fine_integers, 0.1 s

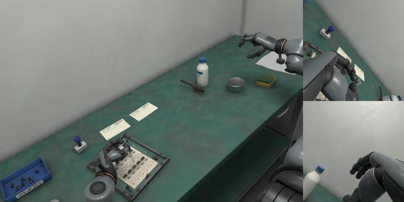R 558 -393 1105, 76 6 -65, 65 6 76, 50, tips 17 13 123, 27 80 125, 6 80 124, -13 40 66. L 561 312 1028, 18 -98 -2, -93 -17 31, 0, tips 16 -34 108, 24 -52 109, 6 -45 64, -14 -42 57. Camera 16 528 1607, 68 -44 -59, -62 -77 -14
55803,-39264,110471,16440,17893,8205,5029,1661,1333,12345,2657,8002,12458,560,8022,12449,-1309,4000,6621,56135,31247,102846,14688,-8756,10932,0,1622,-3435,10779,2440,-5248,10942,560,-4473,6377,-1351,-4247,5705

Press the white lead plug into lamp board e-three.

55829,-39220,110475,16438,17896,8206,5026,1614,1330,12260,2675,8042,12474,560,8018,12498,-1332,4015,6553,56257,31514,102232,14484,-8979,10674,0,1908,-4334,10288,2341,-4447,10430,560,-4480,6378,-1340,-4251,5698
